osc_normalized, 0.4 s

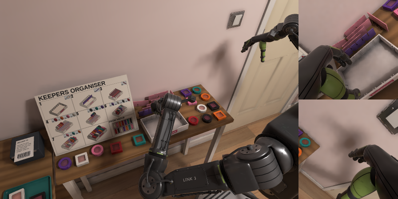R 450 -332 1078, 0 0 -100, 100 0 0, 96, tips 15 -12 123, 21 106 124, 4 106 125, -13 107 122, -28 104 102. L 475 219 905, 0 0 -100, -97 25 0, 59, tips 15 -9 124, 24 -81 125, 6 -85 125, -10 -40 66, -22 -39 60. Base. Camera -24 613 1621, 61 -39 -69, -54 -84 -1

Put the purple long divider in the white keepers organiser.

[0.000, 0.000, 0.000, 0.000, 0.000, 0.000, -1.00, 0.000, 0.000, 0.000, 0.000, 0.000, 0.000, 0.000, 0.000, 0.000, 0.000, 0.000, 0.000, 0.000, 0.000, 0.000, -0.233, -0.110, -0.254, 0.000, -0.009, 0.138, 0.47, -0.001, -0.070, 0.000, 0.000, 0.085, 0.002, 0.000, 0.097, 0.001, 0.000, 0.000, 0.000, 0.000, 0.000, 0.000, 0.000, 0.000, 0.000]
